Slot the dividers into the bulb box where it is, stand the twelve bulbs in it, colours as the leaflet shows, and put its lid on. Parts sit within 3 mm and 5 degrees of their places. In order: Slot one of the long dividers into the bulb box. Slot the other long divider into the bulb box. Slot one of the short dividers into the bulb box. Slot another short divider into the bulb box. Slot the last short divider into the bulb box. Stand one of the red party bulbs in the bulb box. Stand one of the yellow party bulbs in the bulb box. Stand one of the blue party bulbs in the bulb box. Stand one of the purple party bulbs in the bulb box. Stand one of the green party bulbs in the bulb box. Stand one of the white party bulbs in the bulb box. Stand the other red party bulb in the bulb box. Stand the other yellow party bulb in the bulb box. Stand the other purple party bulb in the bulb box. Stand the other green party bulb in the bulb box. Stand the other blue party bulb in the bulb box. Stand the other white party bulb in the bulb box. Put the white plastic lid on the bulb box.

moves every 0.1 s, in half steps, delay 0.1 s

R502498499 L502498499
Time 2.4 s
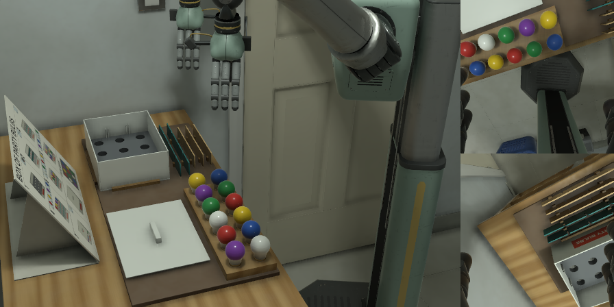C531 R478685704500600501492501400126t500425645i523574647m500574647r477574647e529597752 L502668607500600501507499600126t500576645i523426647m500426647r477426647e526578537

Rt500503500i500496500m500496500r500496500 L500498488
Rt500507500i500493500m500493500r500493500 L499500472
Rt500510500i500490500m500490500r500490500 L494500449
Rt500510500i500490500m500490500r500490500 L489498428
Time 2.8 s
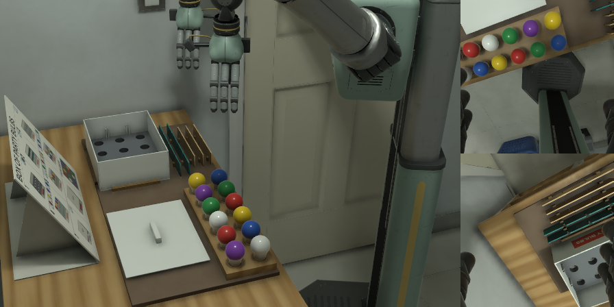C531 R477685704501600501492501400117t500431646i523566647m500566647r477566647e529597752 L501668601500600501507499600126t500576645i523426647m500426647r477426647e528580532

Rt500509499i500490499m500490499r500490499 L487498418e537518447
Rt500507499i500490499m500490499r500490499 L486498412e548508452
Rt500506500i500490500m500490500r500490500 L487496413e546512456
Rt500506500i500489500m500489500r500489500 L487496420e534520461
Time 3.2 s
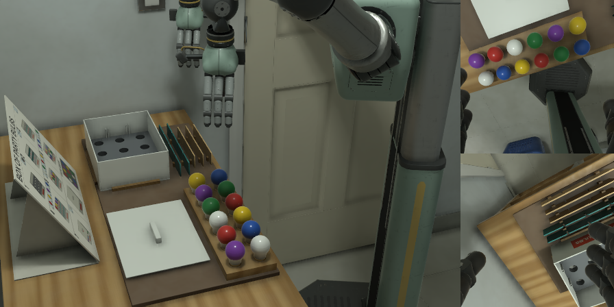C531 R477685704501600501492501400097t500440645i523555646m500555646r477555646e529597752 L498668584500600501507499600126t500576645i523426647m500426647r477426647e535583523

Rt500508500i500489500m500489500r500489500 L489498438e522518471
Rt500509500i500488500m500488500r500488500 L492498458
Rt500509500i500488500m500488500r500488500 L496498476
Rt500509500i500488500m500488500r500488500
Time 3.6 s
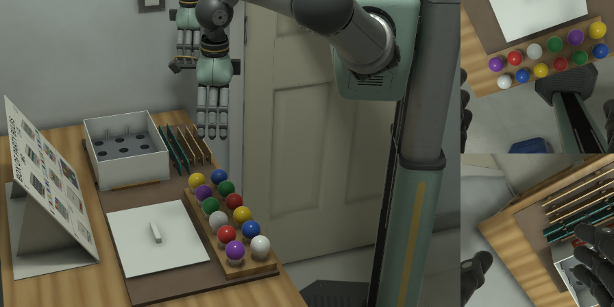C531 R477685704501600501492501400076t500447645i523542647m500542647r477542647e529597752 L495668572500600501507499600126t500576645i523426647m500426647r477426647e542587516

Rt500510500i500488500m500488500r500488500
Rt500510500i500488500m500488500r500488500
Rt500510500i500488500m500488500r500488500
Rt500510500i500488500m500488500r500488500
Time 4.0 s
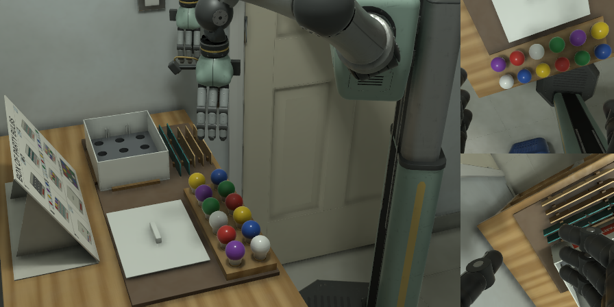C531 R478685704501600501492501400052t500458645i523527647m500527647r477527647e529597752 L495668572500600500507500600126t500576645i523426647m500426647r477426647e542588515

R503498501t500511500i500488500m500488500r500488500
R506498501t500512500i500489500m500489500r500489500 L506498501
Rt500512500i500495500m500495500r500495500
Rt500513500i500496500m500496500r500496500
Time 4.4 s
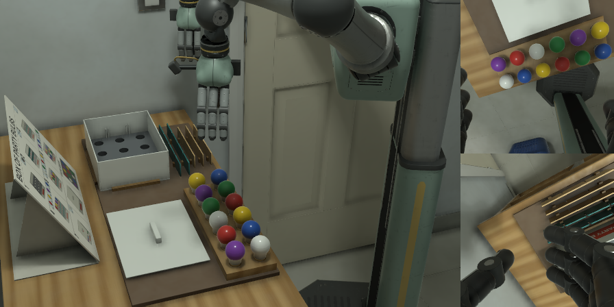C531 R478685704501600501492501400024t500471646i523513647m500513647r477513647e530597752 L496668572500600500507500600126t500576645i523426647m500426647r477426647e543588515

Rt500513500
Rt500512500
Rt500507497i500495498m500495498r500495498
Rt500502499i500499500m500499500r500499500 B500500501
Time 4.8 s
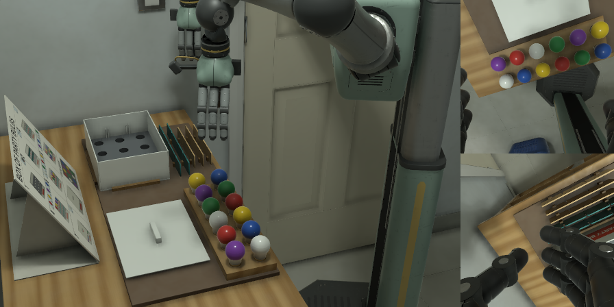C531 R478685704501600501492501400010t500483646i523512647m500512647r477512647e530597752 L496668572500600500507500600126t500576645i523426647m500426647r477426647e543588515

Rt500503500 B500502508
Rt500507498i500498499m500498499r500498499 L503498501 B500506519
Rt500500501i500501500m500501500r500501500 B499510532
Rt500501500i500501500m500501500r500501500 L503500493500500500500 B499513544
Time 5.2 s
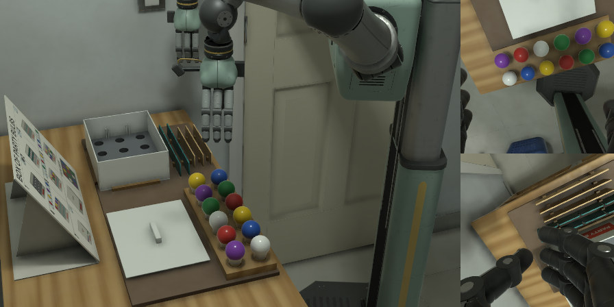C531 R475685698500600501496501400004t500488644i523509646m500509646r477509646e526597749 L498667567500600500503500600126t500576645i523426647m500426647r477426647e546588513

Rt500499501 B499516555
B499519563
B498520569
B497521573
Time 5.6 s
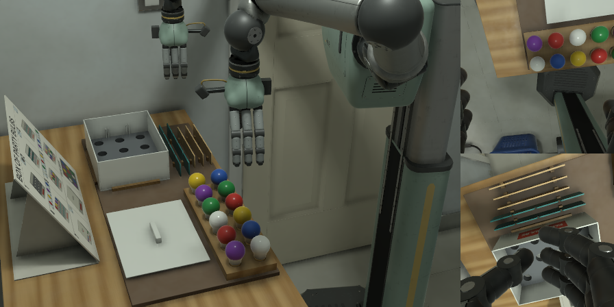C531 R467685668500600501513501401006t500487645i523511646m500511646r477511646e510597729 L512668542500600500486500599126t500576645i523426647m500426647r477426647e567587499

B497522576
B498522576
B498521572
B498520567
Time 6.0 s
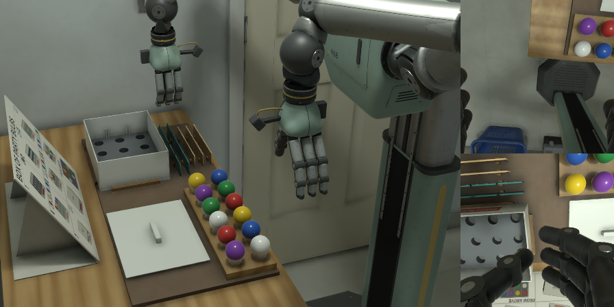C531 R465685627500600501535501406006t500487645i523511646m500511646r477511646e492597697 L537668515500600500464500593126t500576645i523426647m500426647r477426647e600587485

L499498503 B499517559
B499515551
B499512540
B499508528
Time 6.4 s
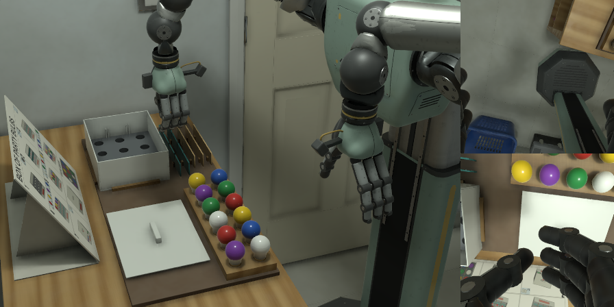C531 R469685596500600501551501414006t500487645i523511646m500511646r477511646e483597669 L559668498500600500449500586126t500576645i523426647m500426647r477426647e628587480

B500504516
hold
hold
hold
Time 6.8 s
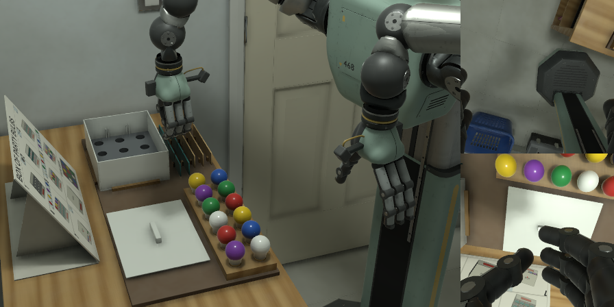C531 R470685590500600501554501416006t500487645i523511646m500511646r477511646e482597660 L565668496500600500445500584126t500576645i523426647m500426647r477426647e636587479

hold
hold
hold
R501490502e500492496 L501490502e496490500
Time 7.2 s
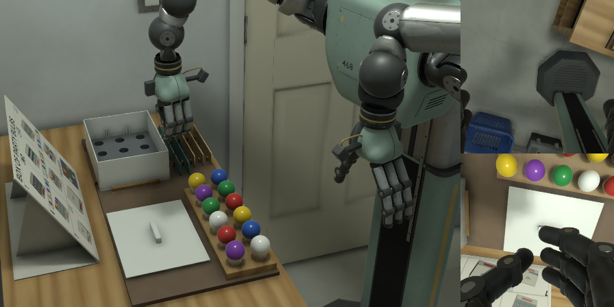C531 R470685590500600501554501416006t500487645i523511646m500511646r477511646e482597660 L565668496500600500445500584126t500576645i523426647m500426647r477426647e636587479

R499476503e500478496 L499476503e496476500
R499462503e500464496 L502460503e496464500
R502450503e501456497 L502450503e497456502
R504450502e501456497 L502450503e496456500
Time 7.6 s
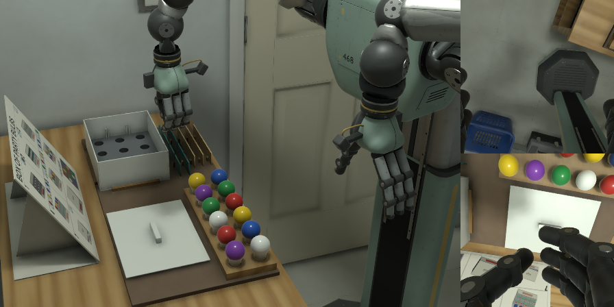C531 R470679590500600501554501416006t500487645i523511646m500511646r477511646e482592660 L565661496500600500445500584126t500576645i523426647m500426647r477426647e636583480

R504454502e500460496 L503454501e496458500
R501458502e500460496 L503458501e496458500
R501460502e500460496 L501460502e496458500
R501460502e500462496 L501460502e494460499
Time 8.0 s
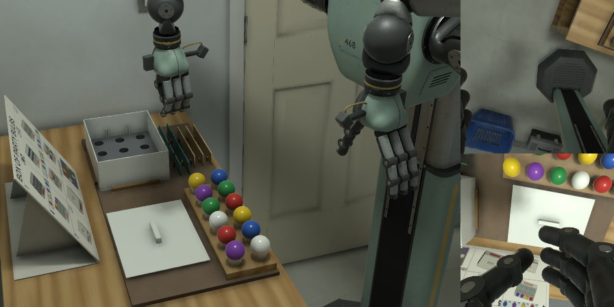C531 R470668590500600501554501416006t500487645i523511646m500511646r477511646e482581660 L565650496500600500445500584126t500576645i523426647m500426647r477426647e636571480

R501460502e500462496 L501460502e494460499
R501462502e498464497 L502462503e494460499
R501468502e497466495 L502470503e493462497
R502484503e497482495 L501486502e493478497
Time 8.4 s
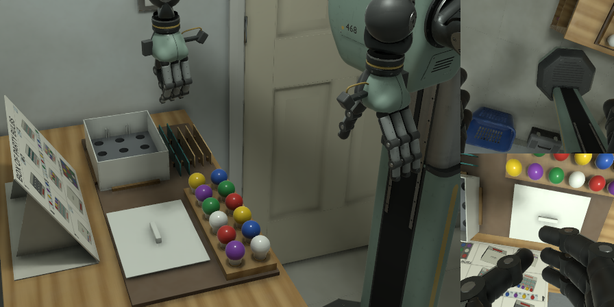C531 R470660590500600501554501416006t500487645i523511646m500511646r477511646e482572660 L565643496500600500445500584126t500576645i523426647m500426647r477426647e636563480

hold
L501498502
hold
hold
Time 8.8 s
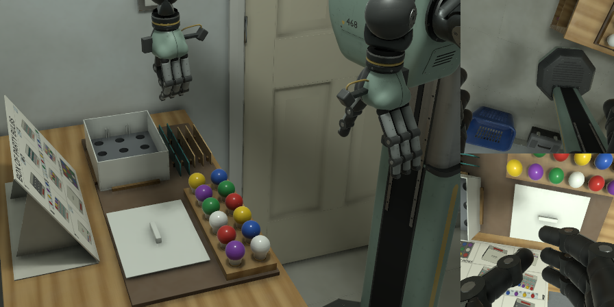C531 R470660590500600501554501416006t500487645i523511646m500511646r477511646e482572660 L564643495500600500445500584126t500576645i523426647m500426647r477426647e636562479

hold
hold
R499498506500502500500
R494496509501502502500
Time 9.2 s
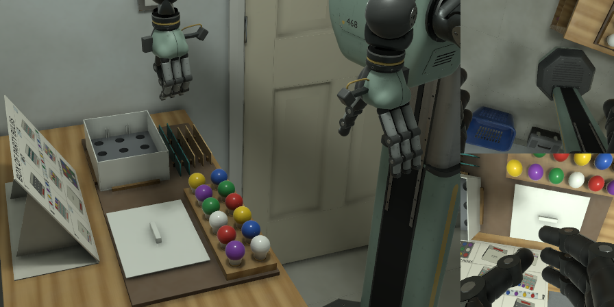C531 R470660590500600501554501416006t500487645i523511646m500511646r477511646e482572660 L565642496500600500445500584126t500576645i523426647m500426647r477426647e636562479

R491494513500504504500e504490502
R488492518500506504500e506486506
R486490523500508504500e508486509
R482490528502510506500e509486511
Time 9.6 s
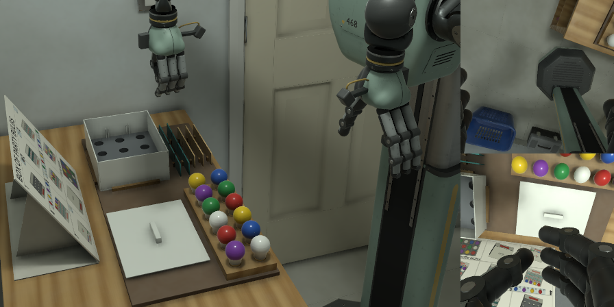C531 R467659593497600502551503414006t500487645i523511646m500511646r477511646e483570662 L564642496500600500445500584126t500576645i523426647m500426647r477426647e636562479

R478486533502510506500e511482514
R476484537502512506500e514480517
R476484540501514509500e515480519
R473482546501516509500e519476521
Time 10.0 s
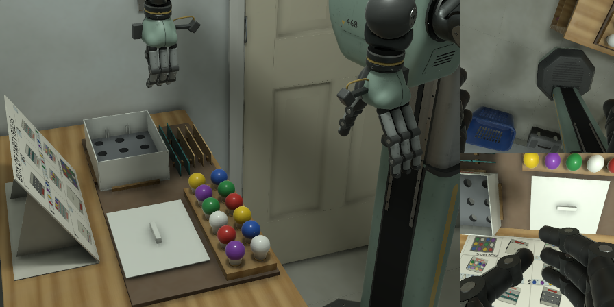C531 R462656601492600503542506409006t500487645i523511646m500511646r477511646e486565667 L564642496500600500445500584126t500576645i523426647m500426647r477426647e636562479

R471480552501518509500e521474525
R471478554501520509500e523476528
R471478559499522510500e524478530
R470478564499524510500e527478535
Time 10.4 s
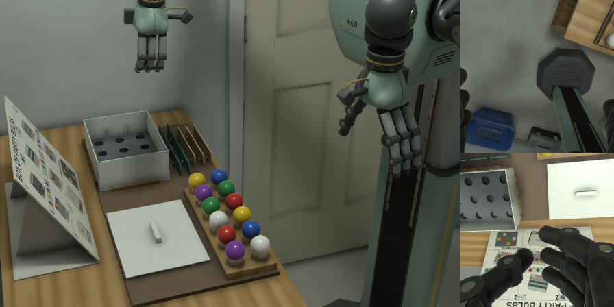C531 R456652611487599505529509405006t500487645i523511646m500511646r477511646e490561673 L564642496500600500445500584126t500576645i523426647m500426647r477426647e636562479

R472478568498524508500e528478536
R476478570498524508500e532478539
R481480574495526508500e534482542
R484482575495528508500e535486544
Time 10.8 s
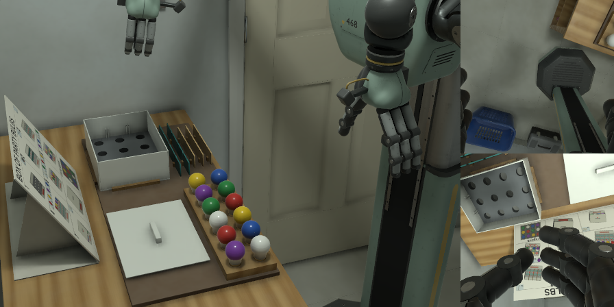C531 R450648626482598506511508401006t500487645i523511646m500511646r477511646e497556682 L564642496500600500445500584126t500576645i523426647m500426647r477426647e636562479

R487484575493528507500e535490544
R491488578492530505500e538492547
R495494577492530505500e539496546
R501498575491530504500e539500546
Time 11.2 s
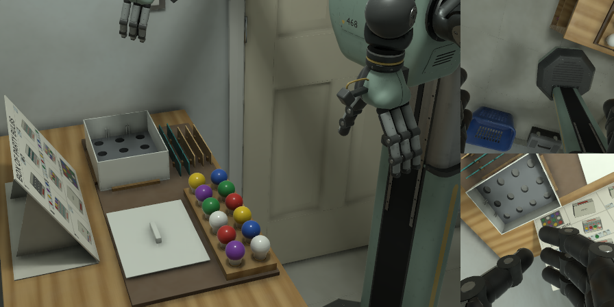C531 R446645644478597504485501401006t500487645i523511646m500511646r477511646e508554696 L564642496500600500445500584126t500576645i523426647m500426647r477426647e636562479

R506502572489530502500e540504548
R511506572489530502500e539508546
R515512571488530500500e541512545
R519518571488532500500e541514545
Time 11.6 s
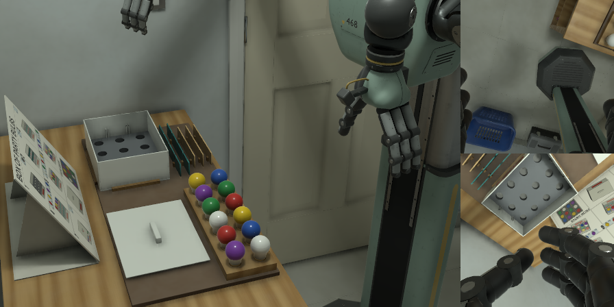C531 R448647658477597500466493406006t500487645i523511646m500511646r477511646e515556705 L564642496500600500445500584126t500576645i523426647m500426647r477426647e636562479

R525524567490532499500e540518543
R530528564489530498500e538522540
R535534561488530496500e540524541
R540538555488530496500e539526539
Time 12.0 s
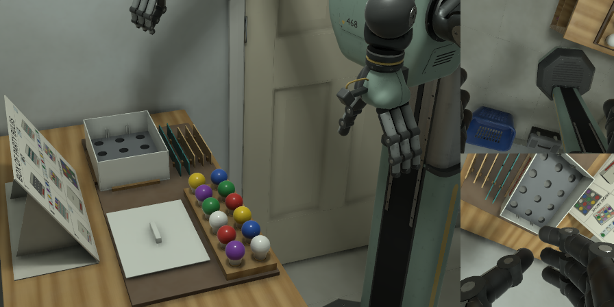C531 R453653672478598497445485418006t500487645i523511646m500511646r477511646e525560716 L564642496500600500445500584126t500576645i523426647m500426647r477426647e636562479

R543544548488530493500e536532537
R545548537486528493500e533536533
R546550527486528493500e533540533
R548552519485526491500e531544533
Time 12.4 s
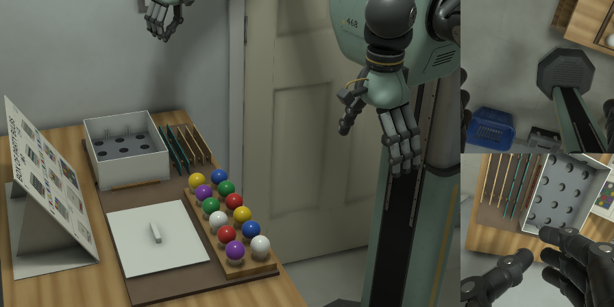C531 R463665682482598490426480436006t500487645i523511646m500511646r477511646e536569726 L564642496500600500445500584126t500576645i523426647m500426647r477426647e636562479

R551556510484524489500e527548530
R551556498484522489500e523550528
R548554490484520489500e521552525
R545552485484520489500e519552521
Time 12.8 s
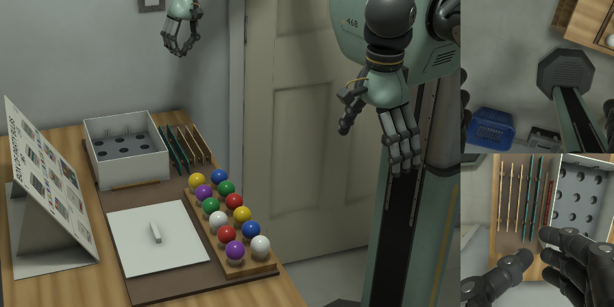C531 R472676682487597481416479451006t500487645i523511646m500511646r477511646e541577731 L564642496500600500445500584126t500576645i523426647m500426647r477426647e636562479

R540552481485518491500e515556519
R532550479487516491500e504556514
R523548480492514491500e496556512
R515544486496512493500e494552509
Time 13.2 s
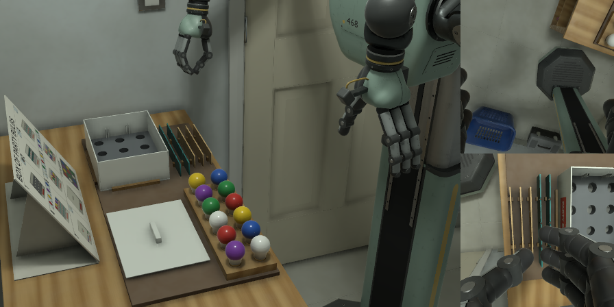C531 R480688677492596472408482466006t500487645i523511646m500511646r477511646e544592736 L564642496500600500445500584126t500576645i523426647m500426647r477426647e635562479

R505542490500510496500e486550504
R498540494502508496500e483548504
R495538496503506498500e480546499
R493534500506504498500e479544497
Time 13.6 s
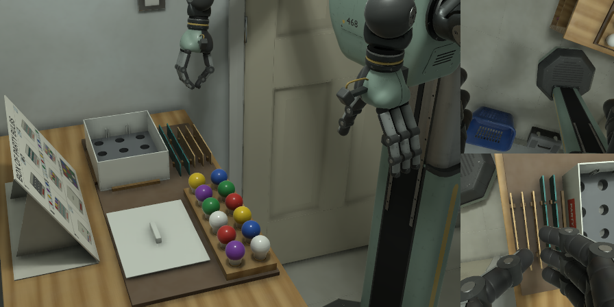C531 R480697675493596473406485471006t500487645i523511646m500511646r477511646e542600737 L564642496500600500445500584126t500576645i523426647m500426647r477426647e635562479

R488530500509502499500e472536494 Le497502499
R488526503510502501500e471530495
R486524504510502501500e470526491
R488520503510502501500e472526490
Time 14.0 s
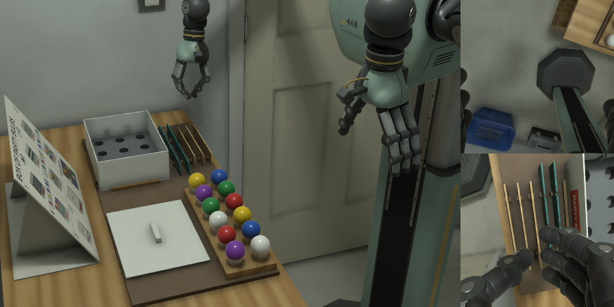C531 R477703676493598480405487472006t500487645i523511646m500511646r477511646e537608736 L564642496500600500445500584126t500576645i523426647m500426647r477426647e635562479

R488516503510500501500e475522490
R488514503510498501500e475518490
R489512505510500501500e478510492
R489508505509500503500e480510491
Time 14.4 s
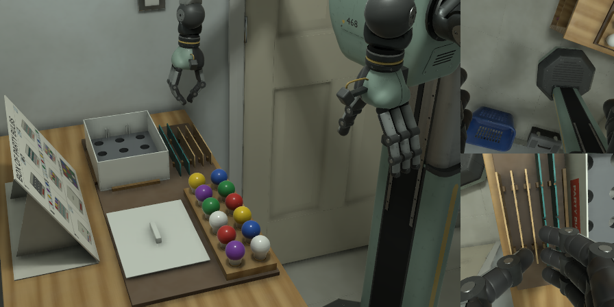C531 R473707677492599487405489471006t500487645i523511646m500511646r477511646e531613734 L564642496500600500445500584126t500576645i523426647m500426647r477426647e635562479

R489506505509498503500e479510490
R492504505508500502500e483508492
R492502505507500500500e484504494
R496504505506498501500e486504493
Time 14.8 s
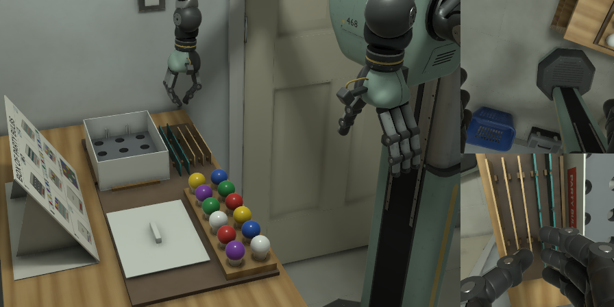C531 R471709678491599493405489470006t500487645i523511646m500511646r477511646e528615732 L564642496500600500445500584126t500576645i523426647m500426647r477426647e635562479

R495502503504500502500e490502495
R497500502503500501500e490502495
R498498501503500501500
hold
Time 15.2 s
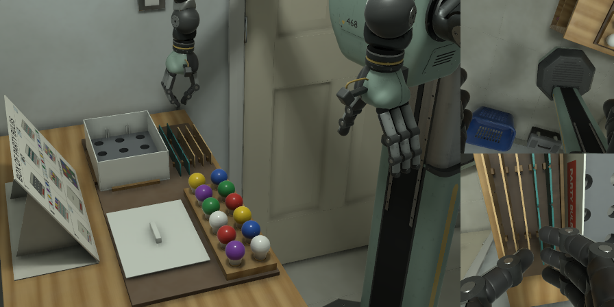C531 R469709679490599496406490469006t500487645i523511646m500511646r477511646e526616731 L564642496500600500445500584126t500576645i523426647m500426647r477426647e636562479

R503498501
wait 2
R501520497
R495546492e467484486
R490566488501498502500e449476476
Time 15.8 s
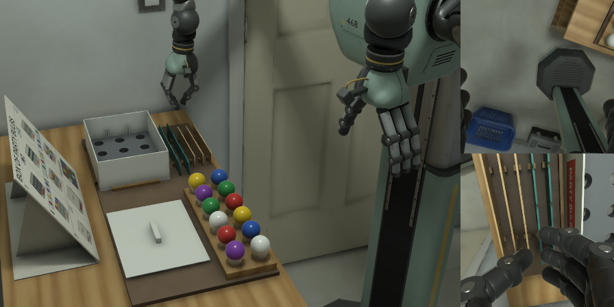C531 R469713679490599497405490469006t500487645i523511646m500511646r477511646e522614730 L564642496500600500445500584126t500576645i523426647m500426647r477426647e636562479

R489576486e442484469
R492566488e453494471
R496544491498498501500
R500520496
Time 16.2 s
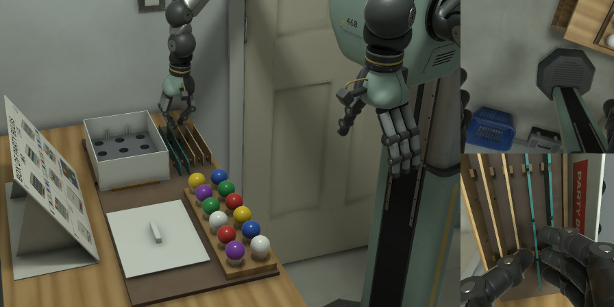C531 R466728676491600497406490468006t500487645i523511646m500511646r477511646e512612724 L564642496500600500445500584126t500576645i523426647m500426647r477426647e635562479

hold
hold
hold
hold
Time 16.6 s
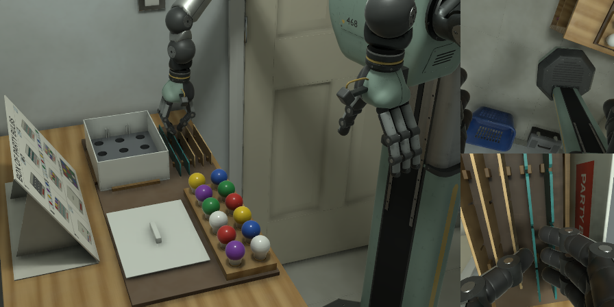C531 R466730675490599496406490468006t500487645i523511646m500511646r477511646e511612723 L564642496500600500445500584126t500576645i523426647m500426647r477426647e636562479

hold
R502498499
R502496496
hold
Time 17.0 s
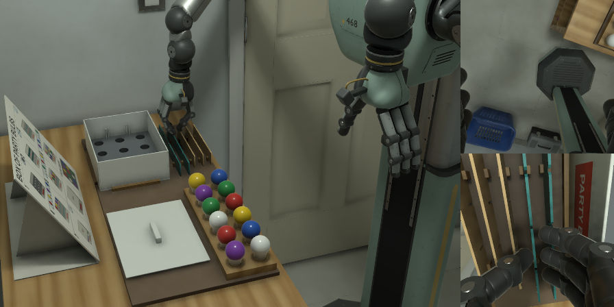C531 R466730675490599496406490468006t500487645i523511646m500511646r477511646e511612723 L564642496500600500445500584126t500576645i523426647m500426647r477426647e636562479

hold
hold
R503516501
R502532499
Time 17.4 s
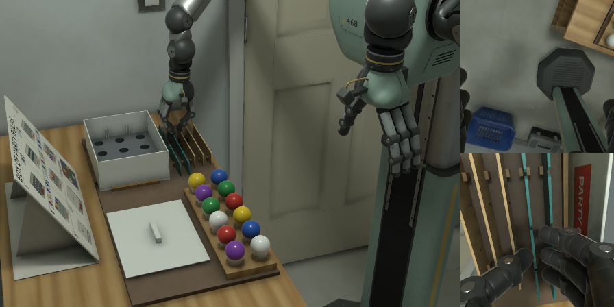C531 R466730675490599496406489468006t500487645i523511646m500511646r477511646e511612723 L564642496500600500445500584126t500576645i523426647m500426647r477426647e636562479

R503538498
R504536500
R503528501
R503518501501500502500
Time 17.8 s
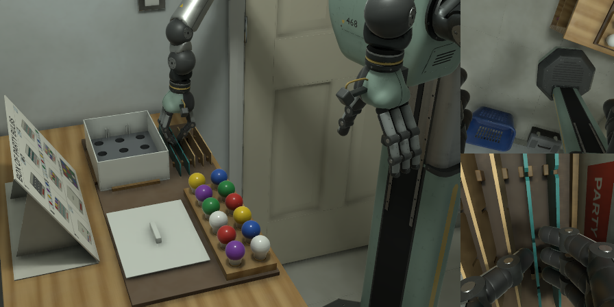C531 R466739674491599496406490468006t500487645i523511646m500511646r477511646e505613719 L564642496500600500445500584126t500576645i523426647m500426647r477426647e636562479

hold
R503500501
Rt500501500i500499500m500499500r500499500
Rt500504500i500496500m500496500r500496500
